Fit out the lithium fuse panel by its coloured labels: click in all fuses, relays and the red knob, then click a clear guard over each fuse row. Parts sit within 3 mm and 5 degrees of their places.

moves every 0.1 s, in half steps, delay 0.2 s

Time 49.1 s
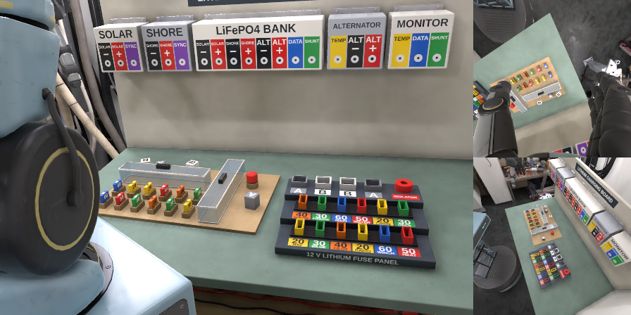C524 R396541476500600500428500570152t500408676i530590678m500590678r470590678e446426382

hold
Ri500503499r500503499
Ri500513494r500513494
Ri500520490r500520490
Ri500528482r500528482
Ri500522485r500522485
Ri500515489r500515489
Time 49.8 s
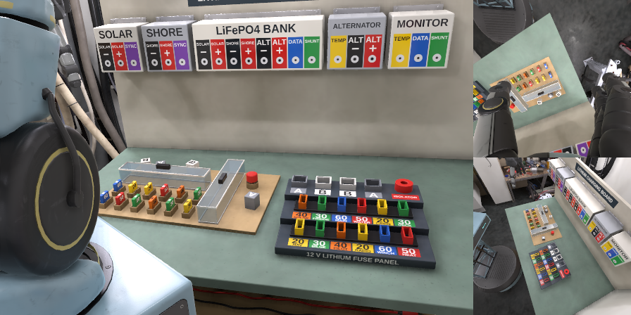C524 R396541476500600500428500570152t500408676i530605672m500590678r470605672e446426382

Ri500508494r500508494
hold
hold
R512500499500498500500t500504500m500497500
R527500500502496499500t500507500m500493500
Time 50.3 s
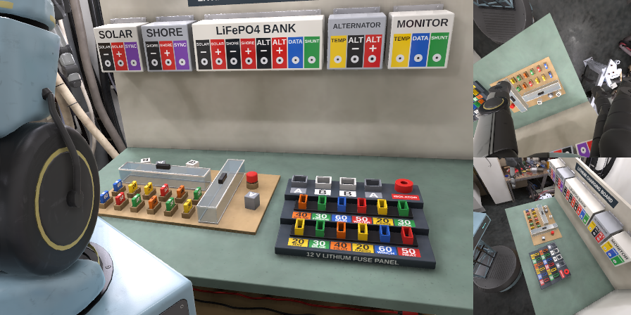C524 R396541476500600500428500570152t500407676i530624658m500590678r470624658e446426382

R552500499503492498500t500510500m500490500
R569498498505490496500t500511500m500489500
R590498497506486495500t500510499m500489499
R606498498506484495500t500508499m500489499
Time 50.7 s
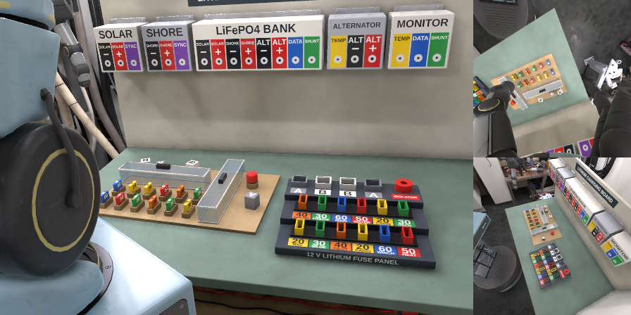C524 R403541475501600502426500567143t500416676i530624658m500581679r470624658e447425380

R615500496508482494500t500506499m500490499
R619500498508482494500t500506500m500495500
R619500495508482494500t500507500m500495500
R620500497508482494500t500508500m500495500
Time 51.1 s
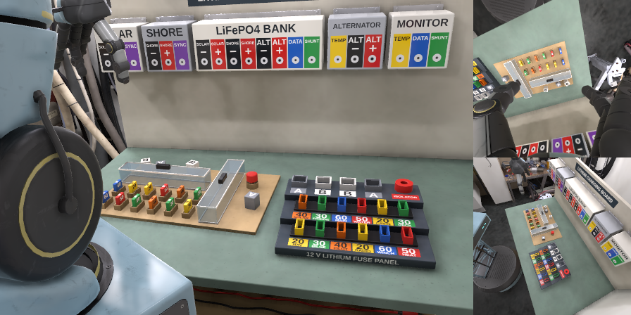C524 R425541475504600507418499558120t500425676i530624658m500568678r470624658e451422372

R618508496508480494500t500501501i500501499m500492501r500501499
R615516496508480494500t500515502i500498502m500470499r500498502
R612532498508482494500t500499500i500501499m500499500r500501499
R606548498509482496500t500502499m500506500
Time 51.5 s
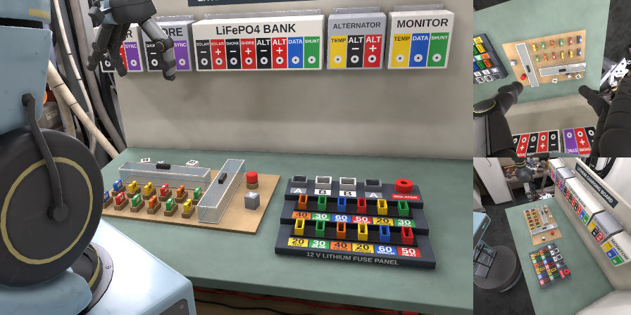C524 R452542474506599514410499544102t500432677i530623659m500557678r470623659e455420363

R583562497509484496500t500501498m500512500
R558570497509486496500t500501499i500503497m500507500r500503497
R530566497508488497500
R513552498505492496500
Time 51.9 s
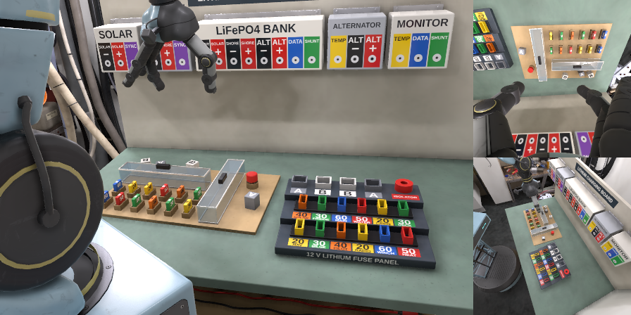C524 R469554474507598520406500533102t500435676i530623659m500560678r470623659e461421365

R503532498503496498500
R499512498502498499500
hold
R500498500
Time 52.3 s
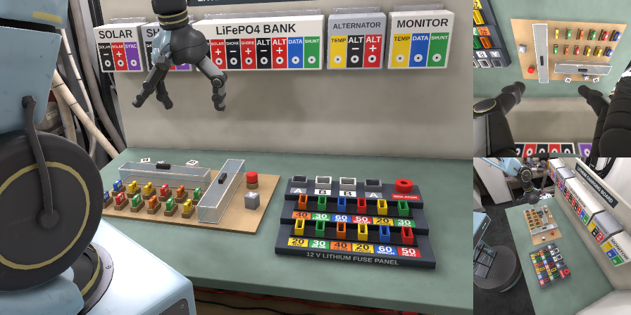C524 R471561474507597523404500529104t500435676i530622659m500562678r470622659e463422368

hold
R501500502500502500500t500504500i500502498m500499500r500502498
R508500504498506501500t500508500m500495500
R518500507498514501500t500511500m500492500
R526500511497522502500t500510500i500503497m500489500r500503497
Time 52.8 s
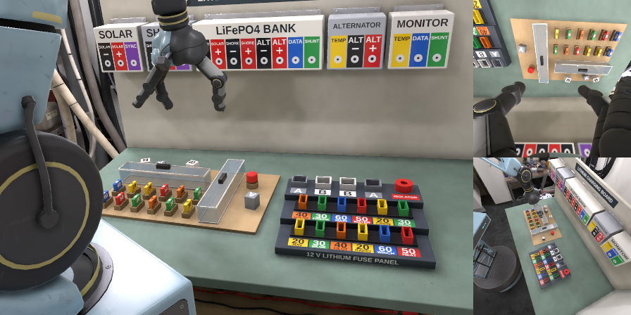C524 R471561474507597523405500530102t500437676i530622659m500562678r470622659e463422368

R532502513496530501500t500507500m500489500
R535512516494540502500t500505500m500489500
R534528515492546503500t500504500m500489500
R530544513494552505500t500506500m500488500
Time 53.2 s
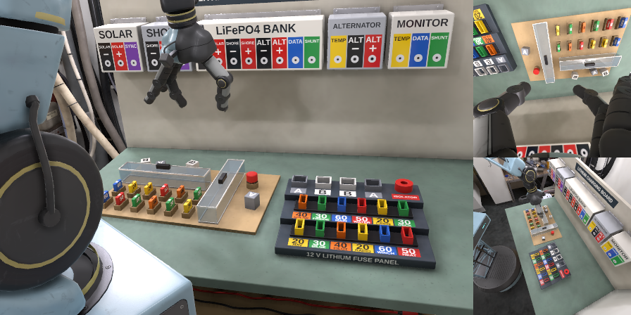C524 R477562476510598519411500546080t500447676i530621660m500550678r470621660e464424371

R524556509494558505500t500509500m500489500
R518564507494560505500t500511500m500495500
R512568506495560506500t500503500
R508568504496560508500t500511498i500502498m500482495r500502498
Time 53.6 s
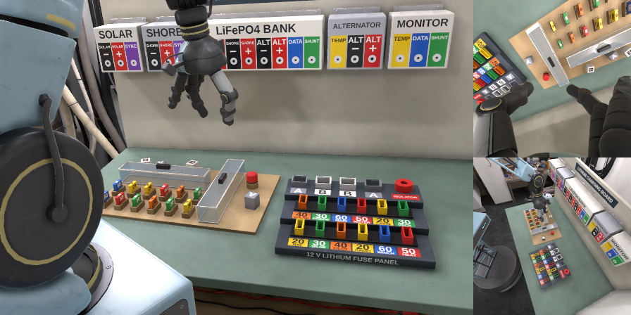C524 R482571478511599510435500576061t500453676i530621660m500538679r470621660e467428381

R504568502496560508500t500501500i500504497m500498500r500504497
R504570502497560510500t500505500
R504570502499558508500
R504564499499556508500
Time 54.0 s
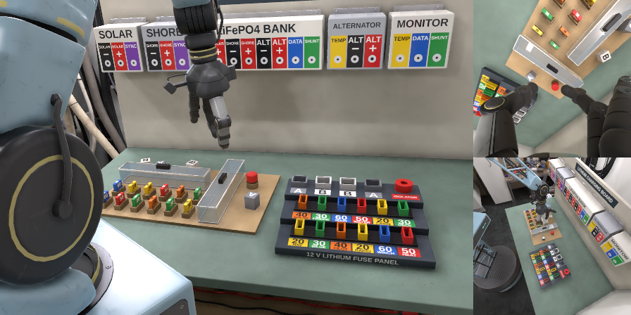C524 R484585479508600502472500596046t500460675i530622660m500529677r470622660e468435394

R502556499500550507500
R502548499502542506500t500501500
R503538500502532506500
R500528500501524504500
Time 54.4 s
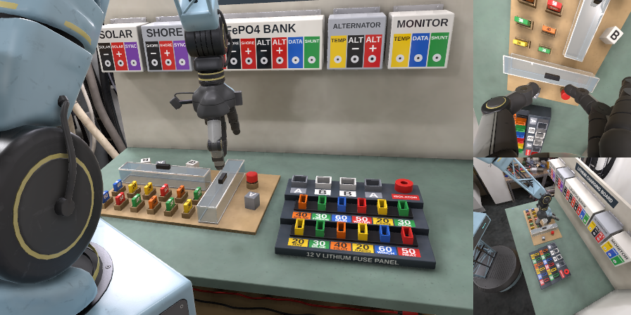C524 R484598479503600500510500599049t500462676i530624657m500534678r470624657e469442404

R500518500501516502500
R499508498501508502500
hold
R502500499500500500500
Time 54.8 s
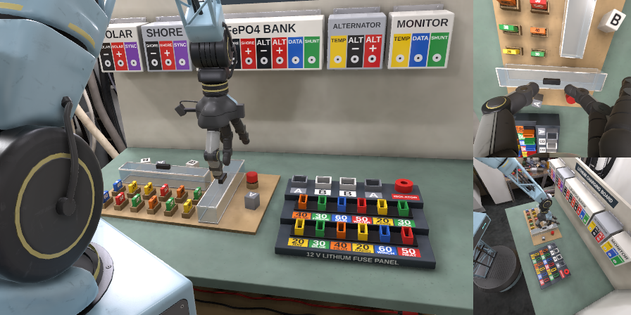C524 R484603479500600500526500596049t500462676i530625657m500535678r470625657e470445408

hold
hold
R500508500
R498518501
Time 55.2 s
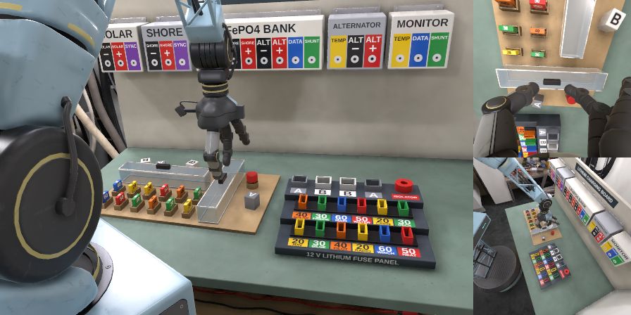C524 R484603479500600500526500596049t500462676i530625657m500535678r470625657e470445408

R497526500500498500500
R500526500
R500522500
R500518500
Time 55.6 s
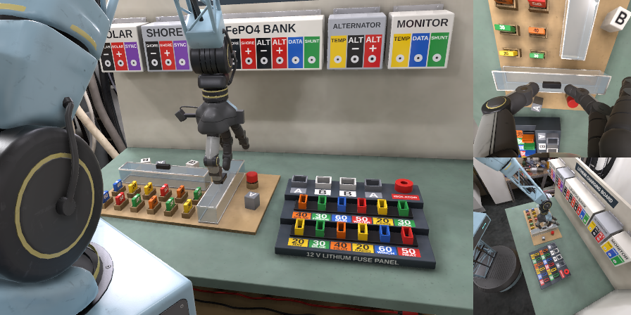C524 R484607479500600500526500597049t500462676i530625657m500535678r470625657e471447410

R500510500
Rt500502500m500498500
Rt500505500m500495500
Rt500509500
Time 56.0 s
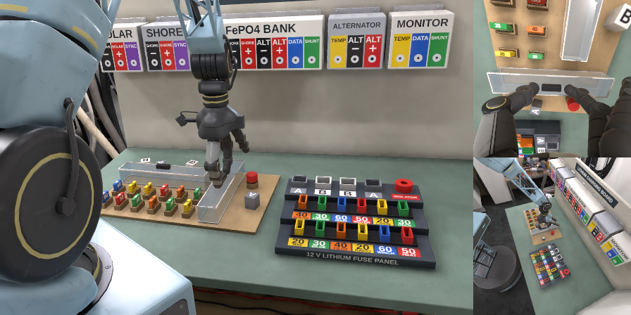C524 R484610480500600500526500597048t500463676i530625657m500534678r470625657e471448411

Rt500510500
Rt500505500m500495500
Rt500505500m500495500
Rt500505500m500495500
Rm500495500
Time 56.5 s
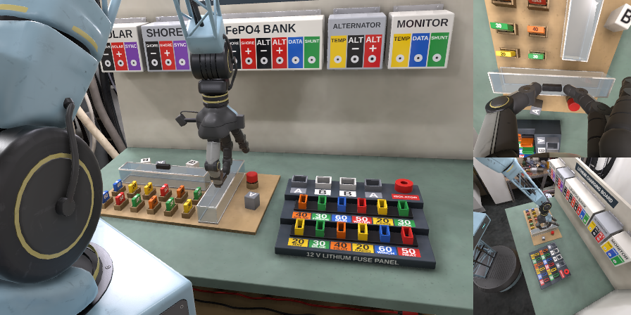C524 R484609479500600500526500597041t500468676i530625657m500531678r470625657e471448411

Rt500501500m500495500
Rt500505499m500495499
Rt500510497i500495504m500487496r500495504
Rt500516495i500493506m500479493r500493506
Rt500517494i500493506m500478492r500493506
Rt500516495i500492506r500492506
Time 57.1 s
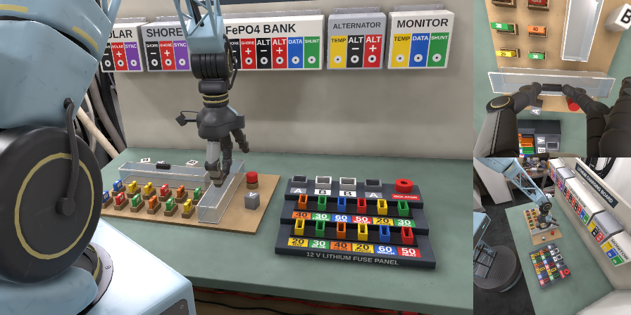C524 R484609479500600500526500597037t500468676i530624658m500529678r470624658e471448411

Ri500492506m500479493r500492506
Ri500492506r500492506
R503504500i500492505r500492505
R510504497500494500500i500492505r500492505
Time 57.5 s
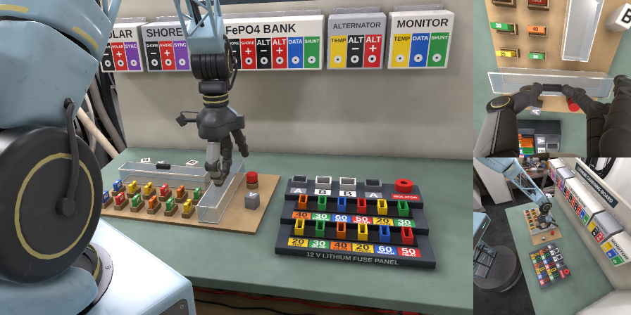C524 R484610479500600500526500597034t500470675i530613666m500528677r470613666e471448412

R519502496500488500500i500492505r500492505
R524502495502486499500i500492505r500492505
R519502496502490499500
R510504497
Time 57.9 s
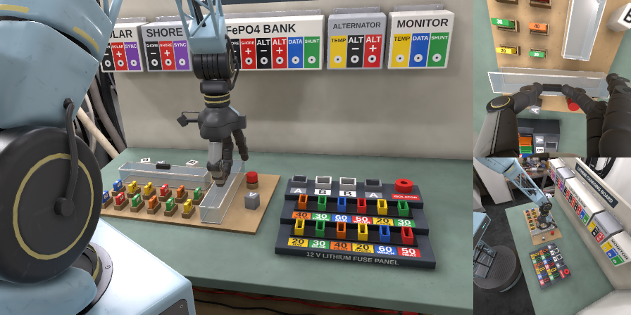C524 R485610479500600499522501598034t500470675i530605671m500527677r470605671e473449411

R504504499500498500500
hold
hold
Rt500510497m500485495
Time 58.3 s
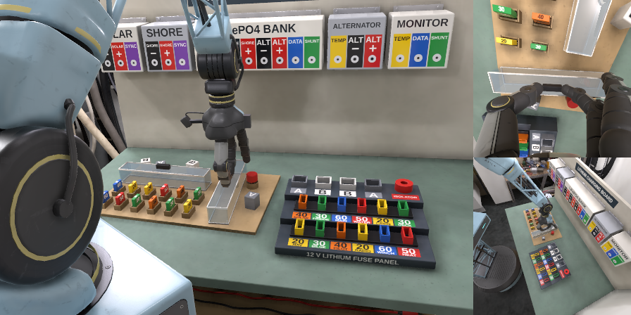C524 R488610479500600500517500598034t500470675i530599675m500528677r470599675e474449411

Rt500503499m500495499
Rt500499500m500501500
hold
Rt500499500m500501500
Rt500499500m500501500
Rt500496500m500504500
Rt500493501i500510494m500507501r500510494
Rt500492501i500514491m500508501r500514491
Rt500492501i500515491m500508501r500515491
Rt500492501i500514490m500507501r500514490
Rt500493501i500513490m500507502r500513490
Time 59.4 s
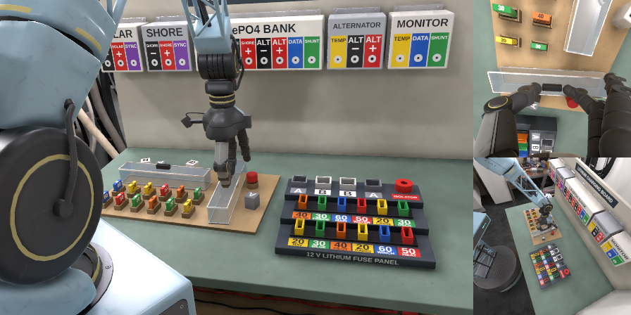C524 R488610479500600500517500598042t500467675i530606671m500532677r470606671e474449411

R500504500t500494501
Rt500495501i500506495r500506495
R500502500t500499501m500501501
R500490500t500507499i500499501m500491499r500499501
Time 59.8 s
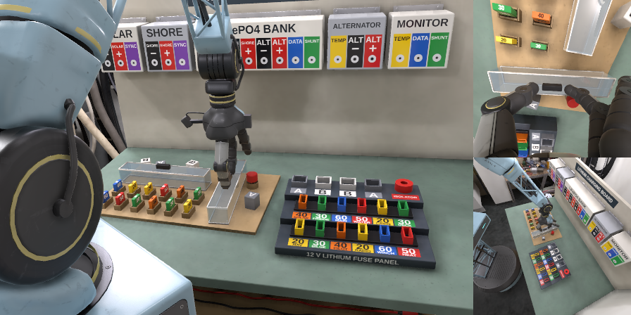C524 R488610479500600500517500598050t500461676i530623659m500534677r470623659e474449411

R496478498500496500500t500513497i500494505m500483496r500494505
R487472490501484502500t500501500i500501499m500502500r500501499
R474476479501468502500t500499501m500503502
R464486469503448500500t500500501m500503502
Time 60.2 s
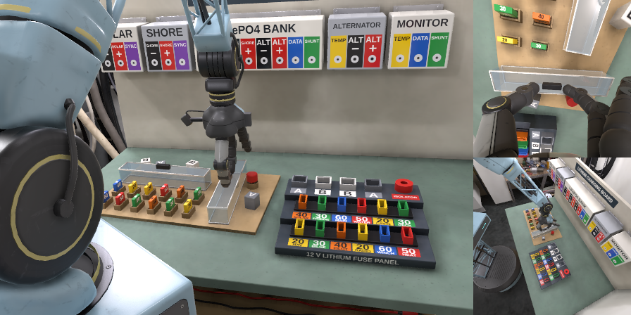C524 R488608479500600500516500599039t500465675i530622659m500527677r470622659e474447409

R456492465503432500500t500506501m500494501
R451498462503426500500t500510500m500489500
R454498462503424500500t500512500m500495500
R451502462502424503500t500505500m500495500
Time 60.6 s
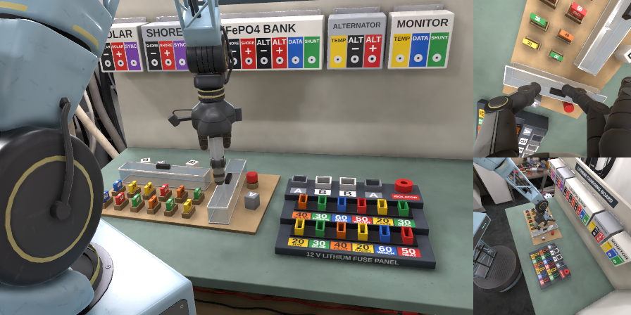C524 R480604472500600502476498597035t500469676i530624657m500526678r470624657e475442402

R454504462502424503500t500505500m500496500
R455510464501424504500t500504499i500499500m500492498r500499500
R457514467501426504500t500516494i500496503m500476490r500496503
R465522474501436504500t500502500i500501499m500500501r500501499
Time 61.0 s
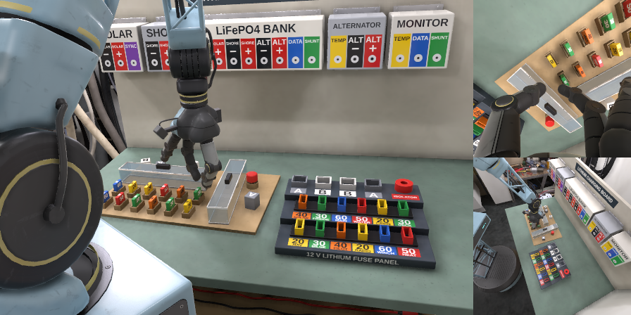C524 R470605465498600503430496571020t500477676i530625657m500520678r470624657e479440398

R478526481501450502500m500505502
R488524491501464502500m500512505
R496516498500478503500
R500508500500490503500
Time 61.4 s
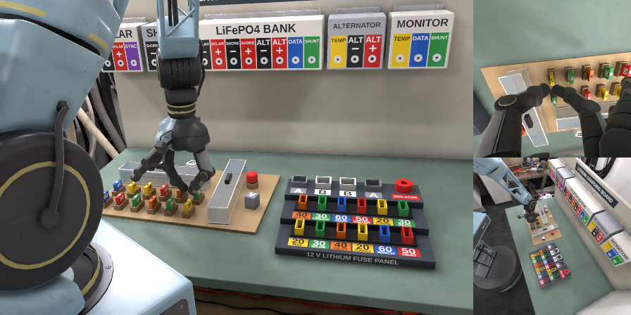C524 R464609460495600502407495536010t500482675i530625657m500515677r470625657e484443399

hold
hold
hold
hold
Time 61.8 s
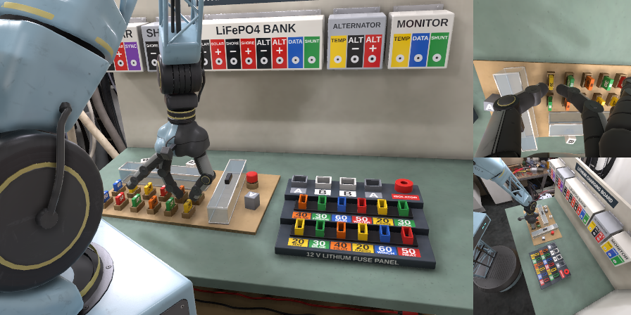C524 R464611460494600502404494529015t500480676i530625656m500518678r470625656e486444400

hold
R500510500
R500520500500502500500
R500524500
R500520500
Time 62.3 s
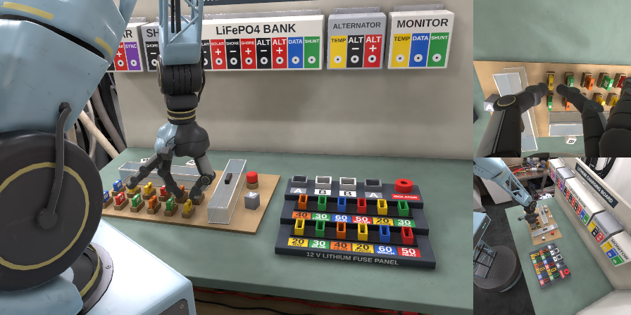C524 R464611460494600502404493529015t500480676i530625656m500518678r470625656e486445400

R500516500
R500512500
hold
hold
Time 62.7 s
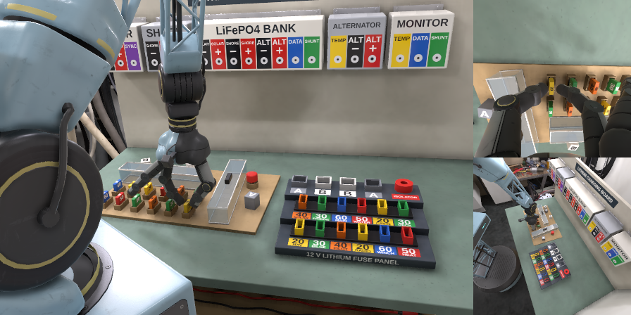C524 R464616460494600502405493530015t500480676i530625656m500518678r470625656e486447404

Rt500501500m500498500
Rt500504500m500495500
hold
Rt500504500m500495500
Rt500504500m500494500
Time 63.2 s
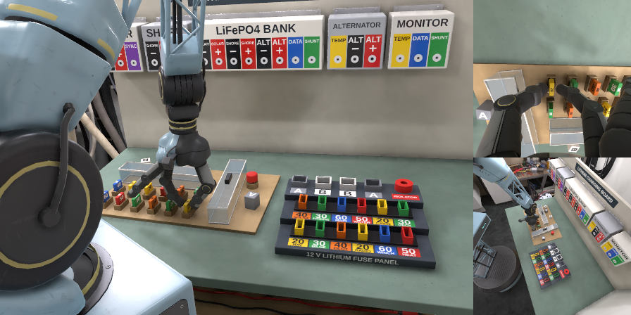C524 R464617460494600502405493530011t500481676i530625656m500516678r470625656e486448404

Rt500501500m500498500
Rt500513495i500496503m500479490r500496503
Rt500526486i500493506m500461475r500493506
Rt500536478i500493506m500449460r500493506
Ri500492506m500450462r500492506
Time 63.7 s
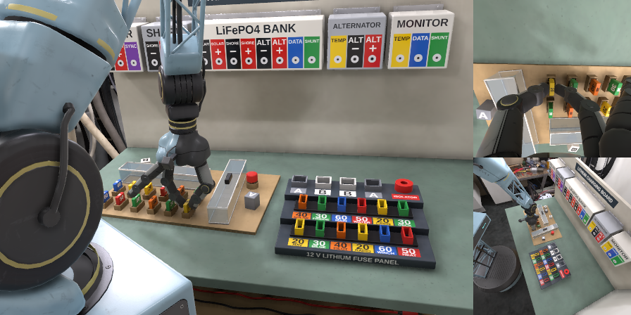C524 R464616460494600502405493530005t500484676i530625657m500512678r470625657e486447404

Ri500492506m500449462r500492506
Ri500492506r500492506
Ri500492505r500492505
R500490500i500492505r500492505
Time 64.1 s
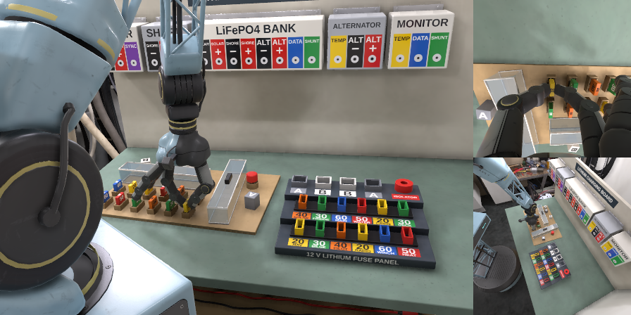C524 R464617460494600502405493530001t500486674i530614665m500511677r470614665e486448404

R502476499i500492505r500492505
R505458496i500492505r500492505
R512446493i500492505r500492505
R537444482i500493504r500493504
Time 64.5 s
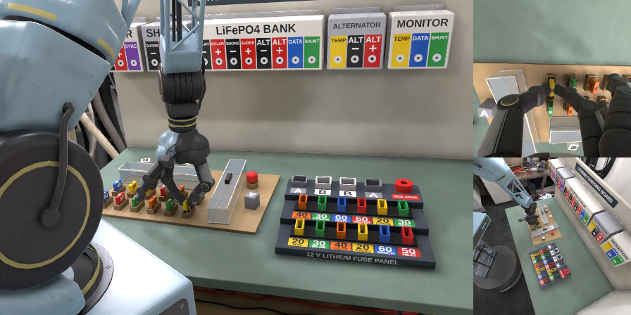C524 R464614460494600502405494530001t500486674i530606670m500511677r470606670e486446402

R567452469501498502500
R590468457500496503500
R599482452501496504500
R602494453
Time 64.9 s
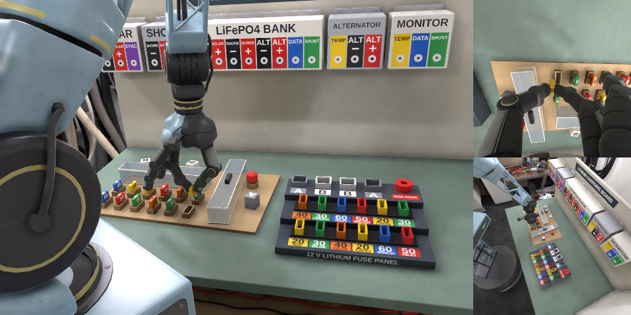C524 R473603455494600502404493529001t500486674i530598676m500511677r470598676e492439387

R604500452500498503500
R601500451500496503500
R602500453501496504500
R602500453
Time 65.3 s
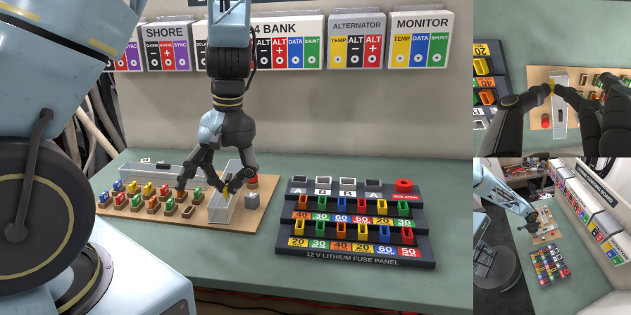C524 R491602447491600503404491527001t500486674i530597676m500511677r470597676e501439378

R601502454500498503500
R587500459501496502500
R572502466
R548504477500498500500
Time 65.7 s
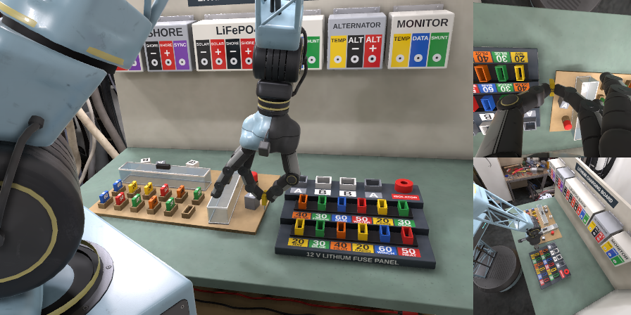C524 R512602437489599503404488525001t500486674i530597676m500511677r470597676e512441366

R528506487
R514504495
R503502498
hold
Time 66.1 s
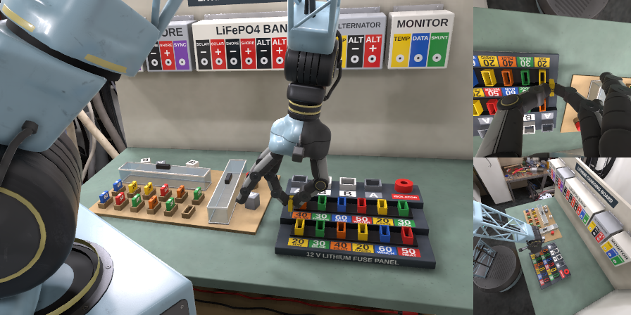C524 R523603431488599503403487523001t500486674i530597676m500511677r470597676e518443360

hold
hold
R512506499
R519512498500502500500
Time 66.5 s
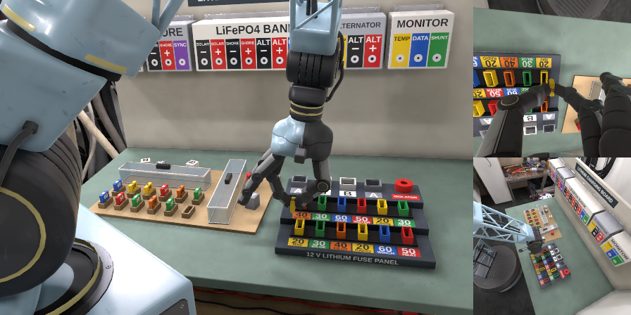C524 R523603431488599503403488523001t500486674i530597676m500511677r470597676e517443360

R519518498
R512520499
R504520499499500498500
R500520500
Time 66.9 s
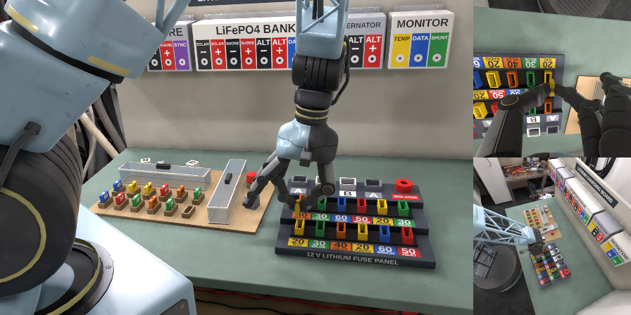C524 R526605431488599503404487524001t500486674i530597676m500511677r470597676e520445360

R500520500
R500520500
R500520500
R500526500
